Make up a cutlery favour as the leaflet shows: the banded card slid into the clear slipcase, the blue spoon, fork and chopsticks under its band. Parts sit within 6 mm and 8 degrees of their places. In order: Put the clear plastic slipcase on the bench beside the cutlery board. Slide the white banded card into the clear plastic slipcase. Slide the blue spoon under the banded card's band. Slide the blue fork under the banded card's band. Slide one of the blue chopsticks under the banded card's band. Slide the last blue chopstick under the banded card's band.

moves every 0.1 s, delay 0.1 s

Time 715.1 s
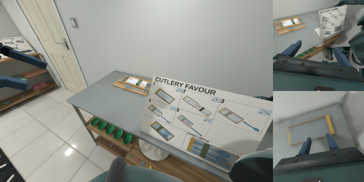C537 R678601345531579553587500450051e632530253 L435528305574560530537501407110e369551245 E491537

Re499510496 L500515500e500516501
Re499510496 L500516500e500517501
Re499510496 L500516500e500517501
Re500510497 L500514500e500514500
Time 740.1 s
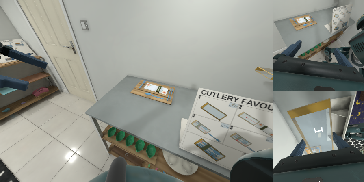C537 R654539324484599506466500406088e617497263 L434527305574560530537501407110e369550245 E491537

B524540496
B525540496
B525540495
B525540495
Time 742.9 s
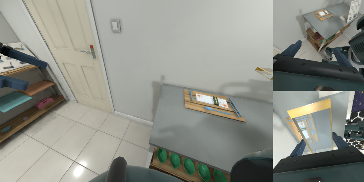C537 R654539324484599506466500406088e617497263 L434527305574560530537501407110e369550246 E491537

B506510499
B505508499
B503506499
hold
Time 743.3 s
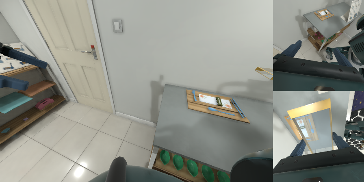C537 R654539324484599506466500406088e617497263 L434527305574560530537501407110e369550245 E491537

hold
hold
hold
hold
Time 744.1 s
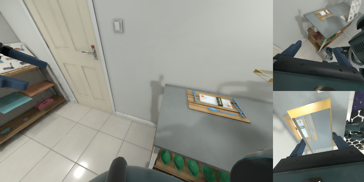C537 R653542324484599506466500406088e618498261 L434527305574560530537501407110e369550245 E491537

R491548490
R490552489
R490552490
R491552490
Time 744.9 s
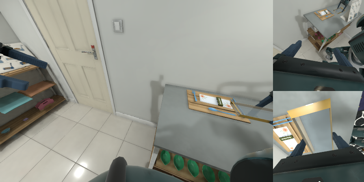C537 R646585315484599506466500406088e625505249 L434527305574560530537501407110e369550245 E491537

R494545493
R496539495
R498533497
R499527499
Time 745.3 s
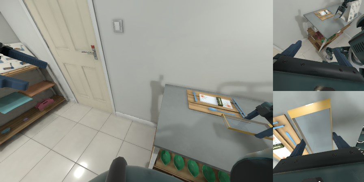C537 R644605312484599506465500406088e627512251 L434527305574560530537501407110e369550245 E491537

R500522500
R500518500
R500512500
R500507500
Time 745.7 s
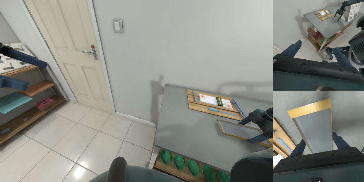C537 R643615312484599505466500406088e629517253 L434527305574560530537501407110e369550245 E491537

hold
hold
hold
R500500500
R500501500
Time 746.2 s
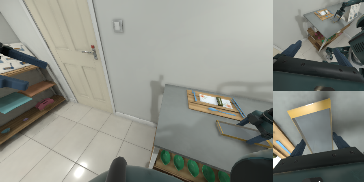C537 R643617312484599506465500406088e630518253 L434527305574560530537501407110e369550245 E491537

R500502500
R500502500
R500502500
R500502500
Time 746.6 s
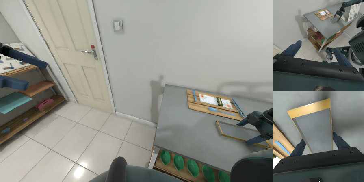C537 R643618312484599505465500406088e630519253 L434527305574560530537501407110e369550245 E491537

R500503500
hold
R500502500
R500502500
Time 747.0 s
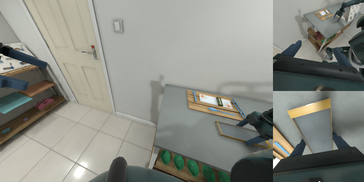C537 R643619312484599505465500406088e630520254 L434527305574560530537501407110e369550245 E491537

R500503500
hold
R500500500
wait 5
R500500500500500500520 L499500500500500500494
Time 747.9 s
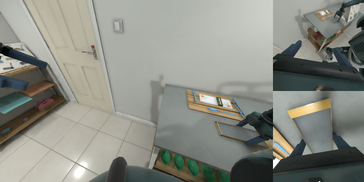C537 R643619312484599506465500406088e630520254 L434527305574560530537501407110e369550245 E491537

L492500502502499500500
R500500499 L483502505505497499500
R500498499 L469506508508494499500
R500494500 L459511511510492499500
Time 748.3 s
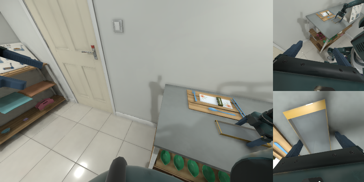C537 R643619312484599506465500406108e630520254 L430528307573558535540505408104e368551242 E491537

R500488500 L457516511509491499500e492482441
R500484500 L461520510507492499500e496455433
R498480500 L461522511506491500500e503440440
R495474500 L457527513504489501500e508449460
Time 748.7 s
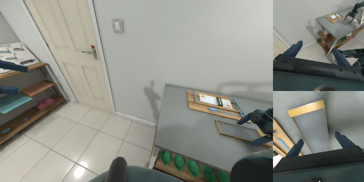C537 R643614312484599506466500406108e629517253 L412536311569552550551515415104e365542219 E491537

R488469500 L452531513502488502500e507471478
R479467500 L451534513499488502500
R471468499 L452534512497488502500
R466470498 L454536512496488503500
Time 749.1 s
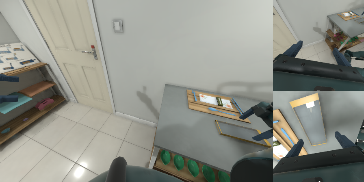C537 R637601312485599506466500406108e626507250 L392549317558553562564518425104e368528208 E491537

R463470499 L454536513494488504500
R462472499 L453536513493488504500
R462475499500500501500 L453536512492488504500
R463478498 L454536512491488504500
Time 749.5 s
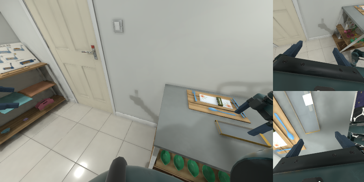C537 R621588311485599506465500406108e619496246 L372564322544561566575515436104e367533212 E491537

R468482498 L454537512490488505500
R478488499 L454538512489487505500
R488494500 L456538511489487505500
R495498500 L460537510490488506500
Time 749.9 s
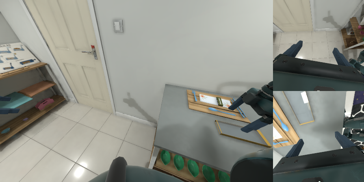C537 R609582310484599506465500406108e614489244 L353580326529573562584512448104e366549222 E491537

L466533509491490506500
L475523507493493504500
L485513504496496502500
hold
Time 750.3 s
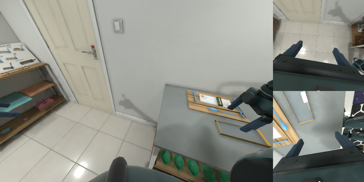C537 R608582310484599506465500406108e614489243 L340593329517581556590511457104e368557233 E491537

R500500500 L499501500500499501500
hold
hold
B500500498
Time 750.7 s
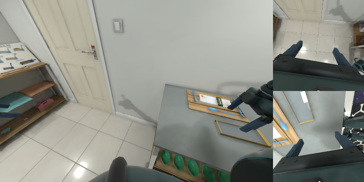C537 R608582310484599506465500406108e614489244 L339593330515582556590512458104e368557234 E491537

B500498492
B500496482
B500494471
B499492460
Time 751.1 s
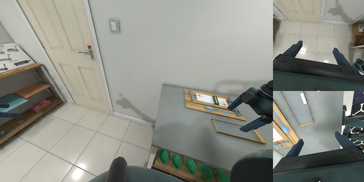C537 R608582310484599506465500406108e613489245 L339593330515582556590512458104e368557233 E491537

B499490451
B499488443
B499487437
B498486430
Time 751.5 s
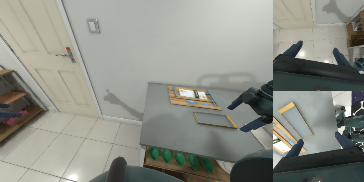C537 R608582310484599506465500406108e613489246 L339593330515582556590512458104e367557231 E491537

B498485425
B498484421
B498484420
B498483419
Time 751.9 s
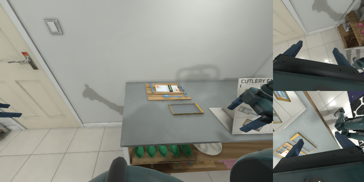C537 R608582310484599506465500406108e612489247 L339593330515582556590512458104e367557230 E491537

B498483420
B498484422
B498485426
L499500500 B499486430
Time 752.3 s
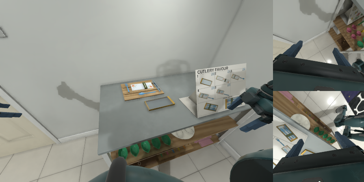C537 R608582310484599506465500406108e612489246 L339593330515582556590512458104e367557230 E491537

B499487436
B499489444
B499490452
B499492461
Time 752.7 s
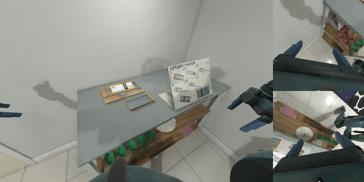C537 R608582310484599506465500406108e613489245 L339593330515582556590512458104e367557232 E491537

B499494470
B500496480
B500498490
B501499493
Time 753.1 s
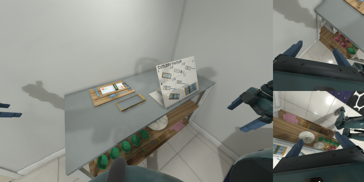C537 R608582310484599506465500406108e614489244 L339593330515582556590512458104e368557234 E491537

B504497485
B507494471
B510491457
B512489446
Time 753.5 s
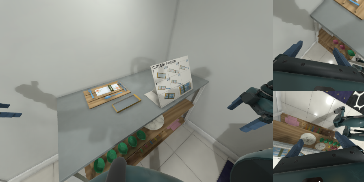C537 R608582310484599506465500406108e613489245 L339593330515581556590512458104e367557232 E491537

B514487437
B516486430
B517484425
B517484423
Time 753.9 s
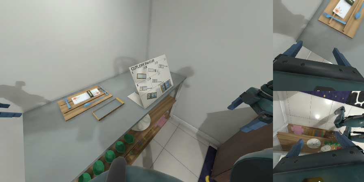C537 R608582310484599506465500406108e613489246 L339593330515582556590512458104e367557229 E491537

B517484424
B516485427
B515486433
B513488441
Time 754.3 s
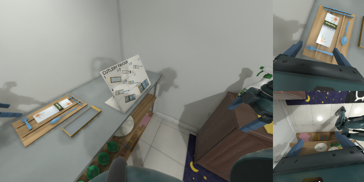C537 R608582310484599506465500406108e613489245 L339593330515582556590512458104e367557230 E491537

B511490452
B508493463
B505496476
B502498489
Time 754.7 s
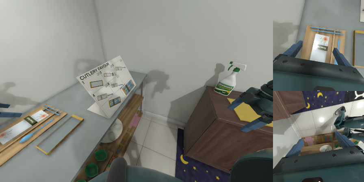C537 R608582310484599506465500406108e613489244 L339593330515582556590512458104e367557233 E491537

hold
hold
hold
hold
